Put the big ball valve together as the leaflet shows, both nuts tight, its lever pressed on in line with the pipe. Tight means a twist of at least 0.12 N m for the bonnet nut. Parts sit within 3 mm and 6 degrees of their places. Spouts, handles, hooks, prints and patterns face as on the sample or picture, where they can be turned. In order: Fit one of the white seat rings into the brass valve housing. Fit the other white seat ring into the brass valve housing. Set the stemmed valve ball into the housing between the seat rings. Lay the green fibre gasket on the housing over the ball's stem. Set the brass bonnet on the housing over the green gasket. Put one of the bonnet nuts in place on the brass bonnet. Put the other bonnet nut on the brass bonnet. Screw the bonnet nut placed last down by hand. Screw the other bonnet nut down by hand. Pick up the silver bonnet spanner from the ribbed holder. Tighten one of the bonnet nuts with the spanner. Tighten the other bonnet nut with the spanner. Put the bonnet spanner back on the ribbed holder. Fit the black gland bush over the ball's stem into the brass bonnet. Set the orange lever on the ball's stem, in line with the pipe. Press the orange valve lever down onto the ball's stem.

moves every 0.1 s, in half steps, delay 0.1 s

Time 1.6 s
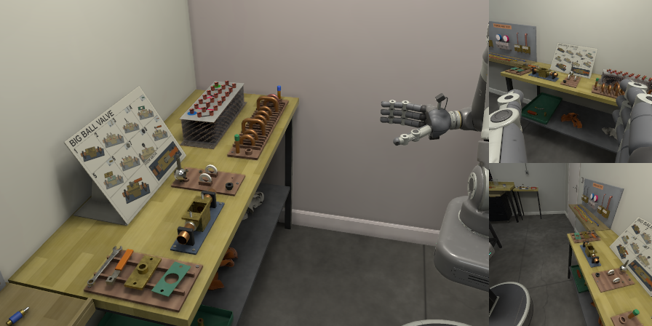C531 R611680592400507503503492600152t500408676i530590678m500590678r470590678e659591541

hold
Ri500503499r500503499
Ri500513494r500513494
Ri500520490r500520490
Ri500527483r500527483
Ri500521485r500521485
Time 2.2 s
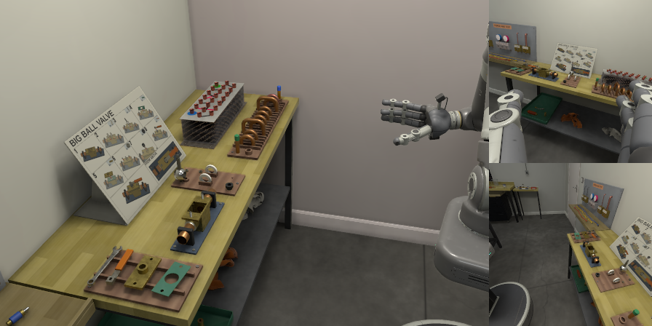C531 R611680592400507503503492600152t500408676i530606671m500590678r470606671e659591541

Ri500513490r500513490
Ri500507494r500507494
hold
Rt500501500i500501499m500499500r500501499
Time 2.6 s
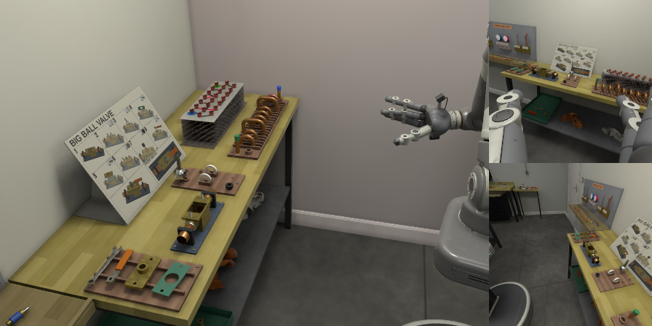C531 R611680592400507503503492600152t500407676i530624658m500590678r470624658e659591541

R496502493496498498500t500509500m500491500
R489506485493494492500t500512500m500488500
R478514469484488484500t500511499m500489499
R465524451474480475500t500509499m500490499
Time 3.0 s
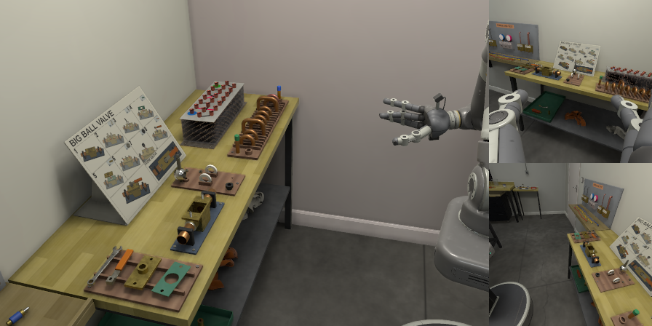C531 R609681590401511499499497600139t500417677i530625657m500579679r470625657e658590541

R457534433466474464500t500507500m500489500
R455542422461474453500t500507500m500488500
R461544421463476443500t500507500m500488500
R472546424469480437500t500507500m500488500
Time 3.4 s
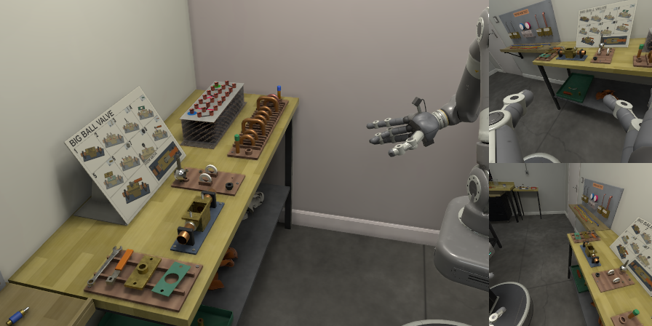C531 R600690574410536475484527595116t500426676i530625657m500565678r470625657e649587534

R482546437476490433500t500508500m500488500
R491542452484498433500t500508499m500488500
R496536465493504435500t500509499m500488500
R496528481503510441500t500509500m500488500
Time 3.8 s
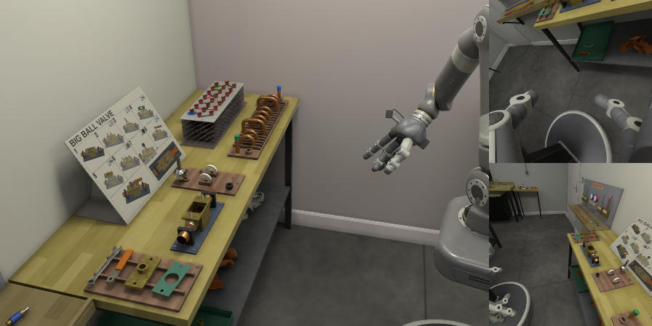C531 R597700561438568461498549587092t500435676i530625657m500551678r470625657e642582521

R496522493510514446500t500510500m500488500
R490512506517520453500t500510500m500488500
R482500517523524464500t500510500m500488500
R480494521526526469500t500511500m500488500
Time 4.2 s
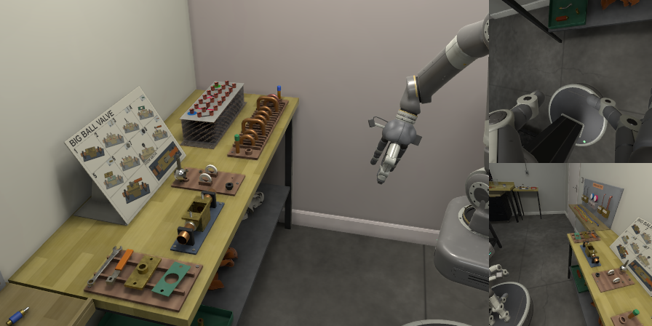C531 R596705561465590474527536589067t500446676i530625657m500536678r470625657e642579508

R467484523531528478500t500512500m500488500
R453470527533530490500t500512500m500489500
R448462525536532498500t500512500m500495500
R437450522534532508500t500512500m500496500
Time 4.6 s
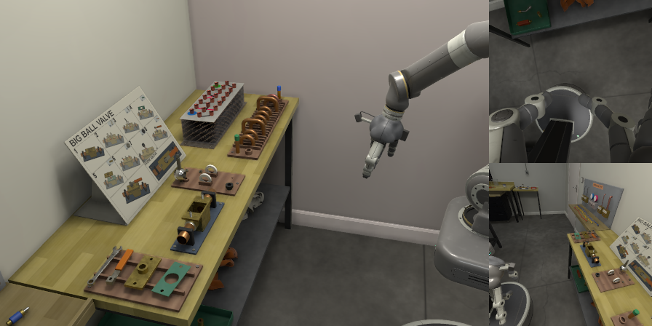C531 R588700567475597502550511586040t500459676i530625657m500522678r470625657e646577497

R422438517534530520500t500512500
R424436509530524524500t500512500
R433442499523518524500t500502499m500497499e515504457
R451458498514514520500t500508497i500496503m500485494r500496503
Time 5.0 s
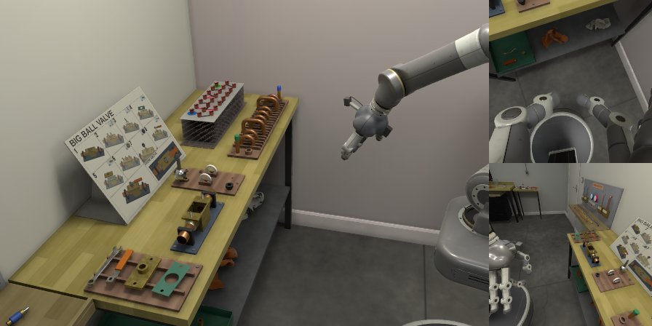C531 R571687571467589531566499575024t500472676i530625657m500520678r470625657e652577487

R469476499508508514500t500505500i500500499m500501500r500500499
R486490499504504507500t500503501i500501499m500504502r500501499
Rt500502501
R500500500501500502500t500503499i500500501m500495498r500500501
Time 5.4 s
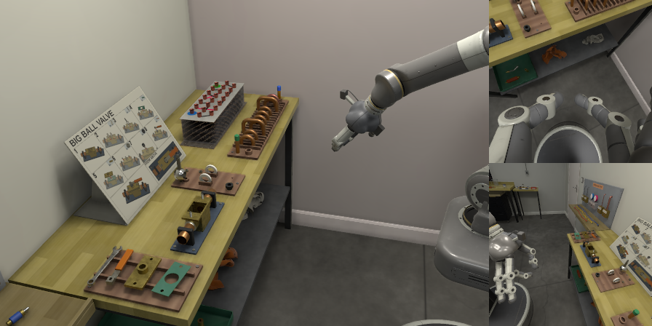C531 R565682571462584538570500571018t500476676i530624657m500518678r470624657e653578482

Rt500502500i500500501m500501500r500500501
hold
hold
Ri500501499r500501499 B504500503
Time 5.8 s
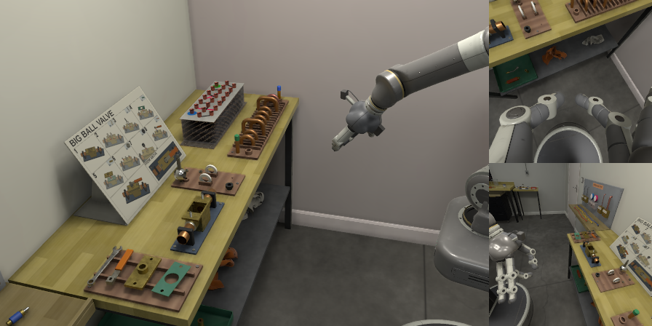C531 R565682571461584538570500571017t500478675i530623658m500518678r470623658e653578482

Ri500502498r500502498 B513500511
B525500520
B536501529
Ri500503497r500503497 B544502537
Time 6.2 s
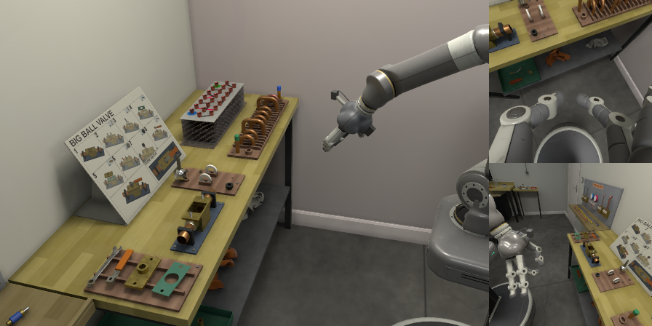C531 R555682570459584537567500574017t500478676i530623659m500519678r470623659e648578484

R497500499 B552502542
B558502545
B562503549
B564503552
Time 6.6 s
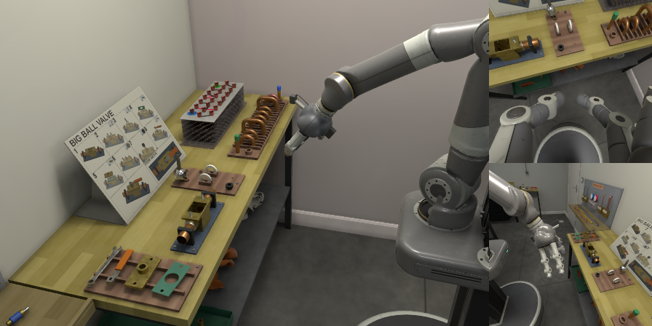C531 R523682565455584531557500582017t500478676i530623659m500519678r470623659e628578492

B564503551
B563503550
B560503548
B554502543
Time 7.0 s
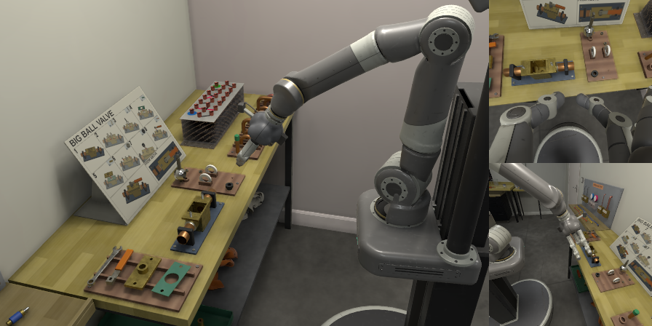C531 R486682554451584523543500590017t500478676i530622659m500519678r470622659e601578498

B547502537
B538502531
B528501522
B517501512
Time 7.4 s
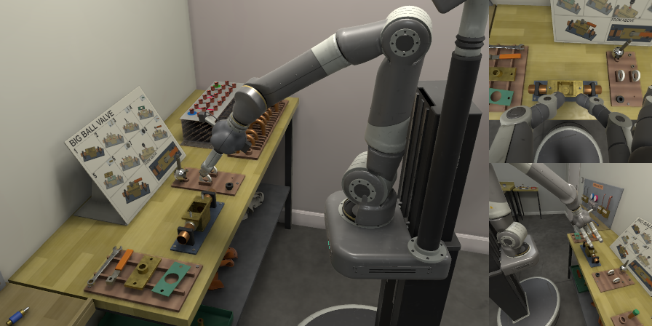C531 R461682542449584517532500595017t500478676i530622659m500519678r470622659e581578500

R504498502 B507501505
hold
hold
hold
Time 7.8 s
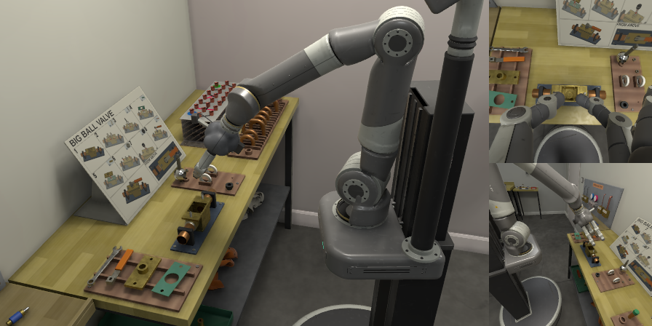C531 R458682541448584517531500595017t500478676i530622659m500519678r470622659e576578500

hold
R501494506 B500500500
R504488519
R506500543502502499500
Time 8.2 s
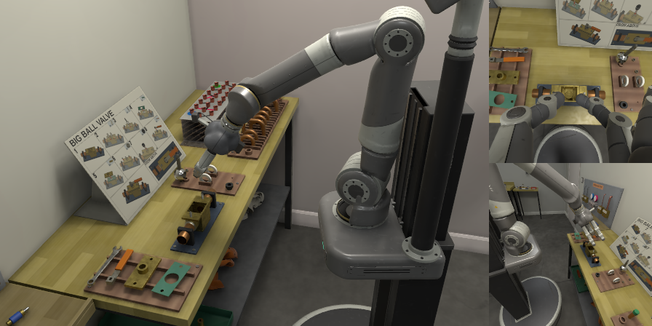C531 R458681542448584517531500595017t500478676i530622659m500519678r470622659e577578500

R510518566502502496500
R513532583504502495500
R514538589504504495500
R514540589504504495500
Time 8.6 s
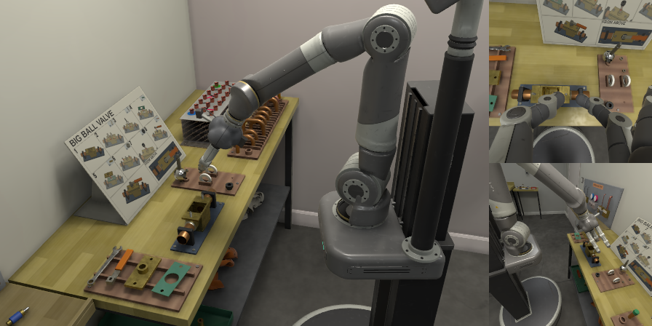C531 R461686557451585519533497595017t500478676i530622659m500519678r470622659e573577504

R514540589505504497500
R515542591505504497500
R516540588504504495500
R515540582504504495500
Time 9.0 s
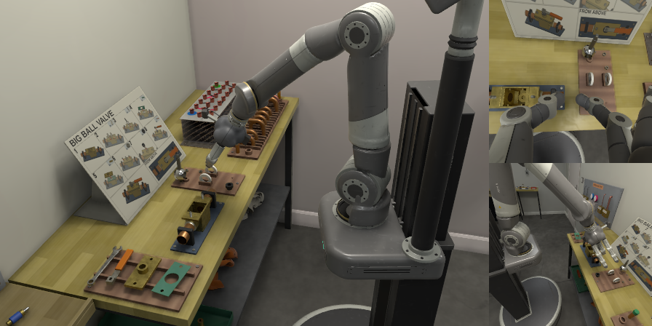C531 R465695577454586523535494594017t500478676i530622659m500519678r470622659e562577512

R512540569
R507532544503502498500
R505524520
R503512505
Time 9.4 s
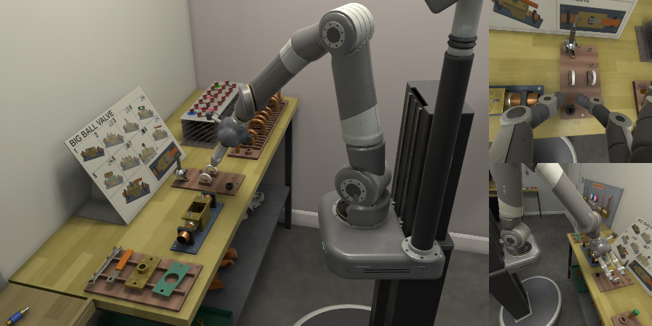C531 R467703590456586525536491593017t500478676i530622659m500519678r470622659e552579520

hold
R500500500
hold
hold
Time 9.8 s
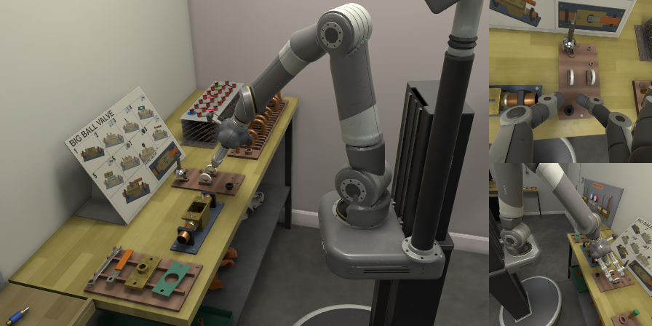C531 R467704590456586525536491593017t500478676i530622659m500519678r470622659e551579521

R495508503
R490520506
R482536513
R477546516501498502500
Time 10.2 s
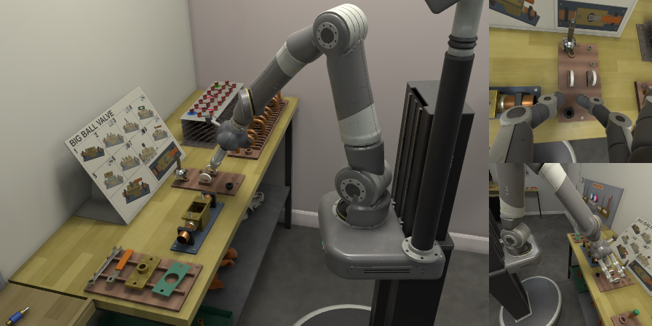C531 R465707591456586525536491593017t500478676i530622659m500519678r470622659e549580522

R474552519
R476550518
R478544515
R481534511
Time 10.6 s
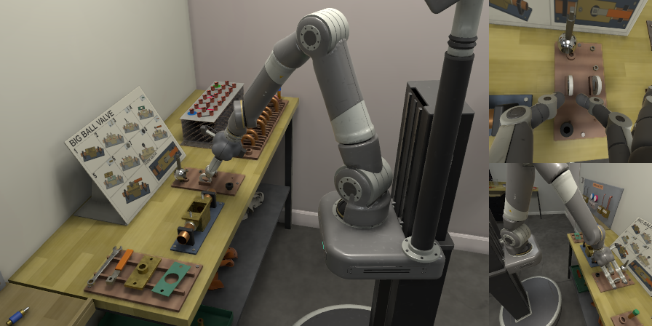C531 R460718595456586525535491593017t500478676i530622659m500519678r470622659e541584533

R486526508
R490518506
R494510501
hold
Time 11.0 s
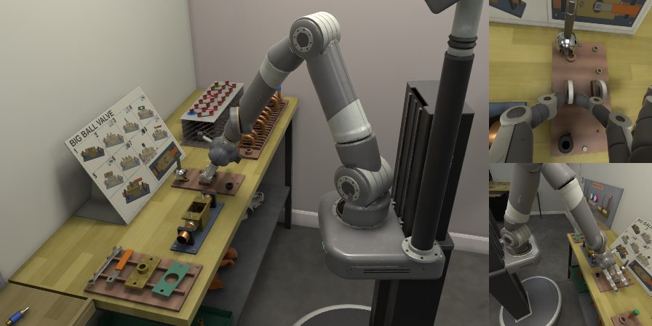C531 R457724597456586525536491593017t500478676i530622659m500519678r470622659e537588540

hold
R500498500t500503500i500502498m500496500r500502498
Rt500504500m500495500
Rt500504500m500495500
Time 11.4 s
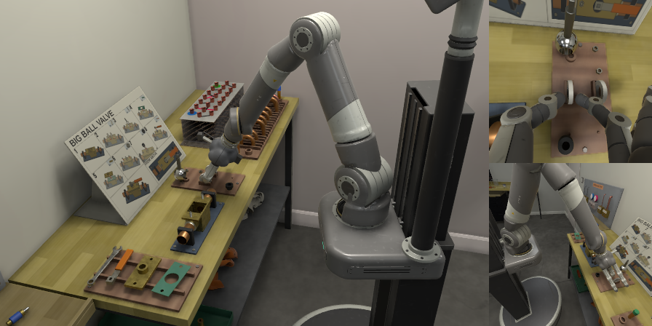C531 R457724597456586525536491593014t500479676i530622660m500517678r470622660e537588540

Rt500504500m500495500
Rt500504500m500495500
Rt500504500m500495500
Rt500499500m500499499
